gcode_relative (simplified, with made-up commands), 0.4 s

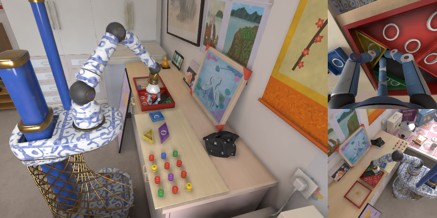R 436 241 27, -8 -7 -99, 69 72 -11, 12, tips 0 -16 147, 11 7 146, -11 8 146. Base. Camera 223 -821 723, 22 79 -56, 97 -25 4

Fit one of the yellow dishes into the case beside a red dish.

G91 G1 X-0.6 Y0.3 Z5.9 A0.0 B0.0 C0.0 S20.0
M100 (thumb) 0.0 0.8 -1.0
M100 (index) 1.5 -0.1 0.3
